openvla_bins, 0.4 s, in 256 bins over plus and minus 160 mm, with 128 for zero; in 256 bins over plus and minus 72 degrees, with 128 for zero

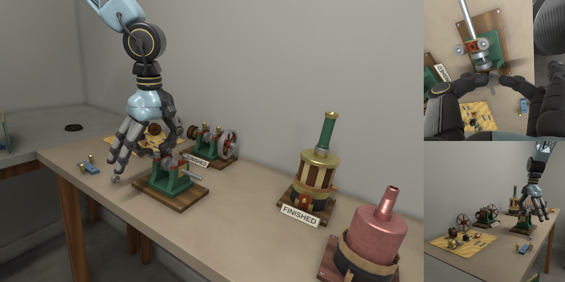R -152 31 649, -2 91 41, -79 24 -56, 17, tips 0 -22 158, 30 109 169, 0 18 160, -30 108 170. Base. Camera 1253, 9 -93 -36

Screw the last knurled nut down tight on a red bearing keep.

130 127 127 132 65 105 38 128 128 128 128 133 124 128 129 128 128 137 121 128 128 128
